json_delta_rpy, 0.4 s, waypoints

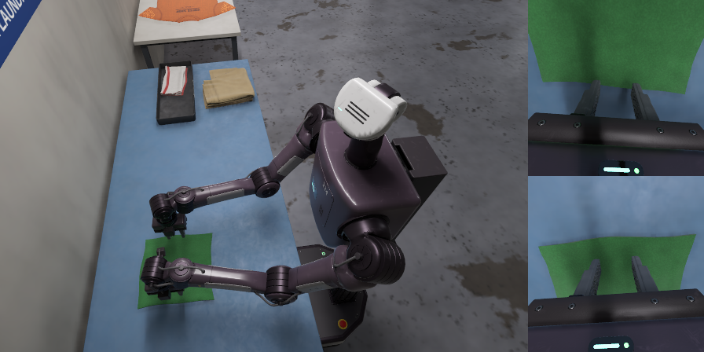R 619 -107 59, 1 0 -100, -100 2 -1, 43. L 622 108 59, 1 0 -100, -100 2 -1, 43. Base. Camera 357 445 1105, -8 -60 -80, -99 14 0

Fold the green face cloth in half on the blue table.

{"right": {"position": {"x": 0.5, "y": -0.3, "z": -42.2}, "rotation": {"roll": 0.1, "pitch": 0.3, "yaw": 0.2}}, "left": {"position": {"x": 1.4, "y": -0.1, "z": -42.6}, "rotation": {"roll": -0.3, "pitch": 0.4, "yaw": -0.2}}}
